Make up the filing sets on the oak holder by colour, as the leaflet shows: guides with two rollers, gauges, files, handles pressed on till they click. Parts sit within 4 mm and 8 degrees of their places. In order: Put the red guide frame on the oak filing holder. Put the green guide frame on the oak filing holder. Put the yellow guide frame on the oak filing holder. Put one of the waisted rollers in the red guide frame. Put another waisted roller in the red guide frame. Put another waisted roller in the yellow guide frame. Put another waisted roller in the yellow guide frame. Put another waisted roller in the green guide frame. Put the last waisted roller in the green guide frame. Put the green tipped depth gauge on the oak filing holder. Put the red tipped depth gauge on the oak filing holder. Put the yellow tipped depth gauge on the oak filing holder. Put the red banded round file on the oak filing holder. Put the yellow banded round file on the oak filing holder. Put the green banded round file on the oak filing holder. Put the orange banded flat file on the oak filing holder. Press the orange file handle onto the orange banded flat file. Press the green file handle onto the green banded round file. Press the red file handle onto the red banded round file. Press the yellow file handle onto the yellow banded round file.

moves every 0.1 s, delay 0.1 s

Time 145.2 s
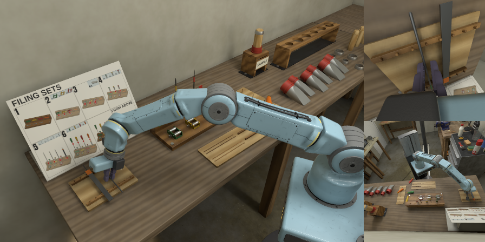C539 R440696419476595479429469437011e529622426

hold
hold
hold
hold
hold
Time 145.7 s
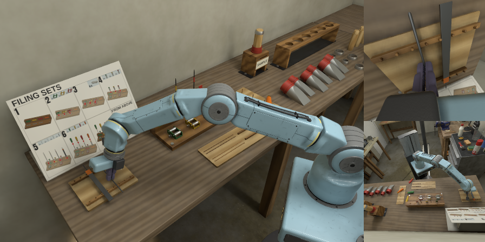C539 R440696419476595479429469437003e529622426

R501490502501500500500
R502479505502500502500
R506476512506500505500
R510480519509500508500
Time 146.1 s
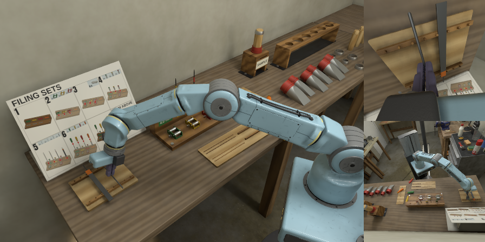C539 R440690420474595481429468437003e530618426

R513483525512500510500
R514485528514500512500
R515486529515500512500
R515486529514501512500
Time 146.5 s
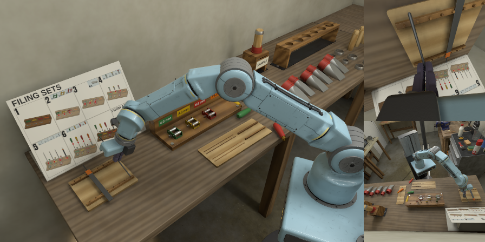C539 R446684431459591499434470431003e538602427

R515486529514501512500
R514486529514500512500
R515485529515500512500
R515486529515500512500
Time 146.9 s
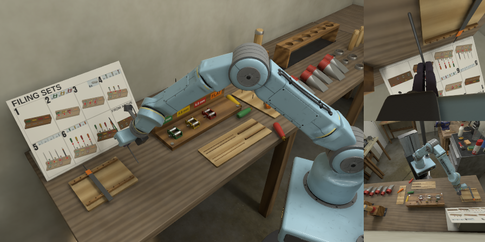C539 R452677444443580518439473425003e545590423

R515485528515500512500
R514485528514500512500e503495473
R514485528514500513500e500499476
R515485529515501513500e498502478
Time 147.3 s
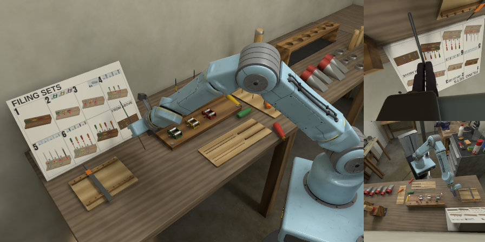C539 R459671457430563533444479420003e548585412

R516484528515501512500e497504482
R516484528515500512500
R516484528515500513500
R515485528515500513500
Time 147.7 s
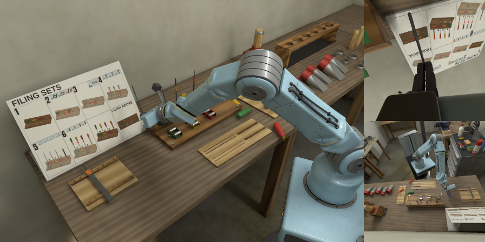C539 R466664469420540545446486417003e548586405

R515485527515500512500
R516486528515501512500
R516486527514501512500
R515489525513500511500
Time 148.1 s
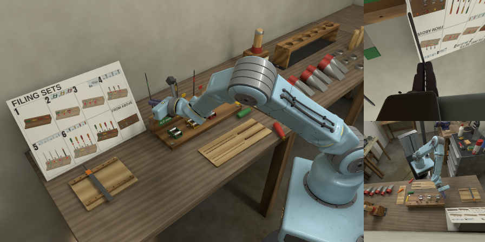C539 R473657481415515551447495415003e544590405

R510499517509500508500e490513515
R505508509505500504500
R501507503502500502500
R500503501
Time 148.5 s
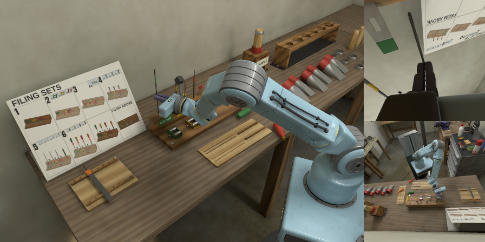C539 R477657487415500552448500415003e540595410

hold
hold
R499502500
R499503500
R500505500
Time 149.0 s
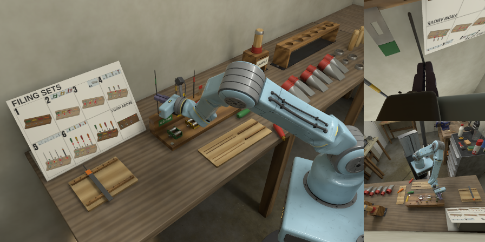C539 R476657487415500552448500415003e539596411

R500506500
R500506500
R500505500
R500503500
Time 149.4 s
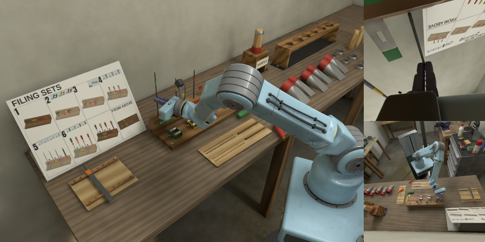C539 R476660487415500552448500415003e538598411

R500502500
R500501500
R500501500
hold
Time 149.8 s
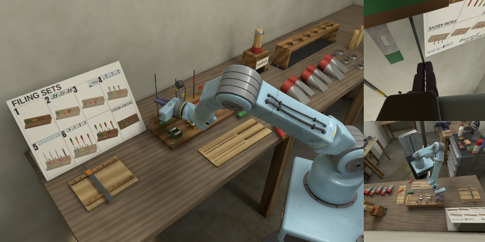C539 R476661487415500552448500415003e538599411

hold
R500502500
R500505500
R500510500
R500515500
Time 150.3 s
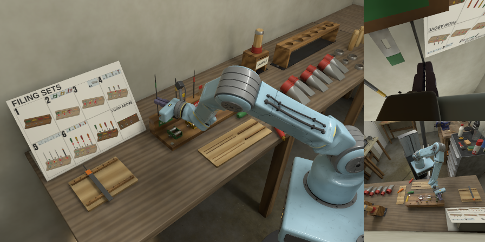C539 R476662487415500552448500415003e537600411

R500518500
R500519500
R501519500
R500517500
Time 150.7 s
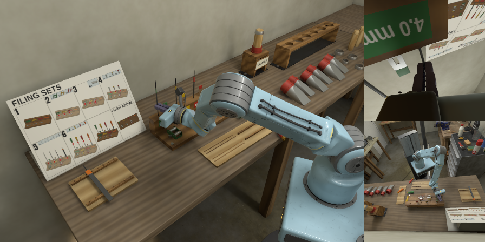C539 R476669487415500552448500415003e534606412

R500512500
R500507500
hold
hold
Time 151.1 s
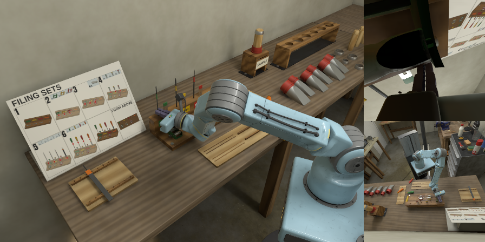C539 R476675487415500552448500415003e532610413

R500500500499500500510
R500500500499500500505
R500500500
hold
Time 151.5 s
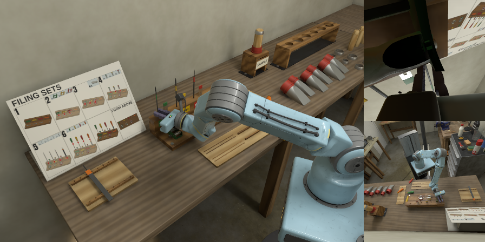C539 R476675487415500552448499415016e532610413

hold
R500500501
R501500502
R501500502
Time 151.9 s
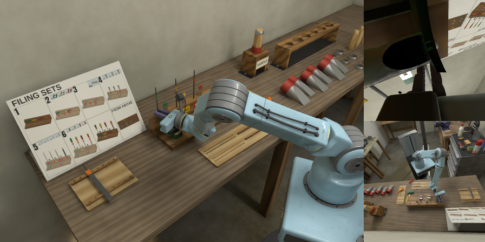C539 R476675488415500552448499415011e532610413

hold
hold
R502499499
R506498497
R511496492
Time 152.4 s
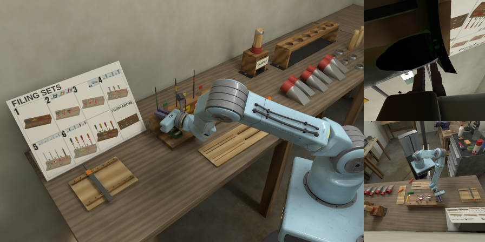C539 R477675488415500552448499415011e532610413

R514495488499500499513
R510496482497500497500e509483490
R502499478493501494500e512479486
R490504474490501490500
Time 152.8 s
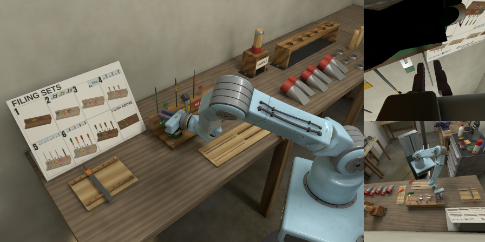C539 R482673483415503552448498415023e535605410

R482506472488501488500
R479507471487501487500
R479507471486501487500
R479508471486501487500
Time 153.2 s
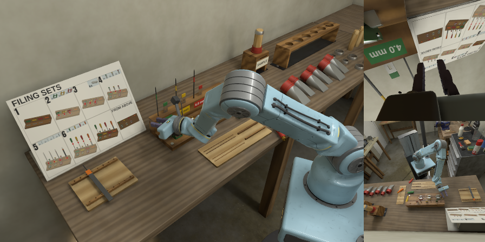C539 R475675471418526551446493416024e540597402

R479508470486501487500
R479507470486502487500
R480507471486502487500
R479507471486501487500
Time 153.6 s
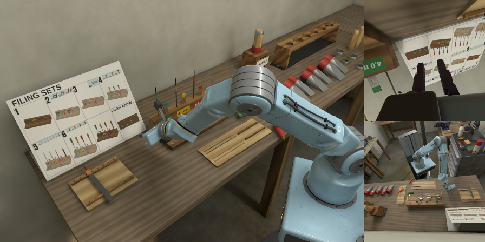C539 R466679458426551544442487419024e544592398

R480507471487501487500
R480507470487501487500
R480507469486501487500
R480506470486501487500
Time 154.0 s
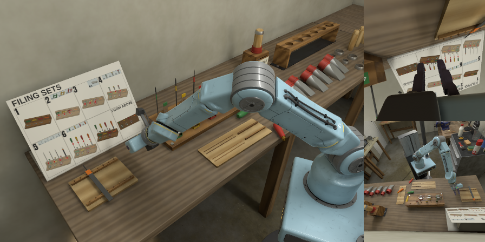C539 R457682444439572533438483423024e544591401

R480506470486501487500e489514512
R480506469486501487500
R480506469486501487500
R480506470486502487500
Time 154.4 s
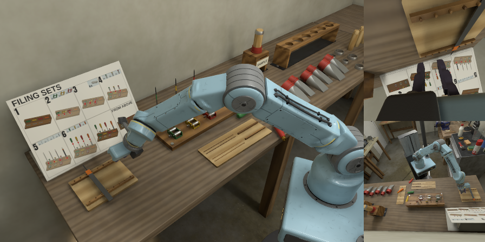C539 R449684431455587518434480428024e539597406

R480506470486502487500
R483506473488501488500
R485506476489501490500
R487507480491501492500
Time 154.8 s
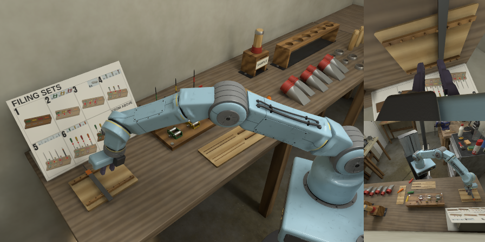C539 R440686418473596501428480433024e531612410

R490511487494500495500
R495511493497500498500
R498506498
R499502499500500500500
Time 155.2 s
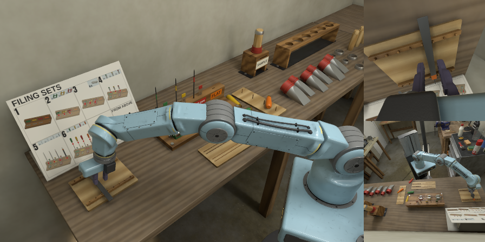C539 R436690412481598492426480435024e526627411

hold
R500500500
R500501500
R499503500
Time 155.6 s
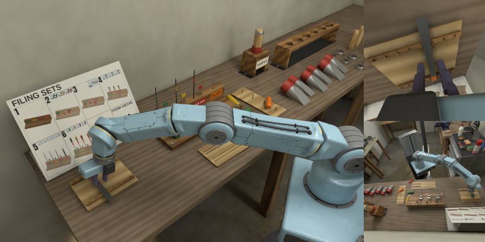C539 R436691412481598492426480435024e526627411

R498508499
R497512498
R496513498
R496509498
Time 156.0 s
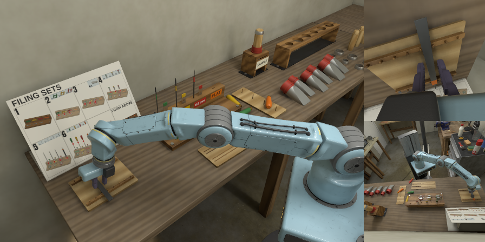C539 R435695412481598492426480435024e525631411

R497504499
R499501499
hold
hold
